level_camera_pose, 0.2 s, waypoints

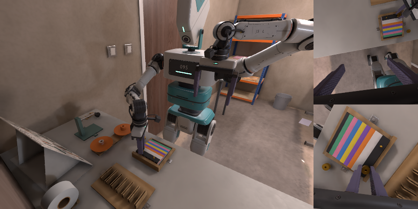R -82 567 562, -1 100 0, -18 0 -98, 23. L 235 273 572, 0 100 0, -81 0 59, 128. Base. Camera 623, 0 47 88, 100 0 0
R480642391499600500482500402023 L559568393500600500419500559128 B500500500

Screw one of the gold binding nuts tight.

R480642391499600500431500428032 B499500500
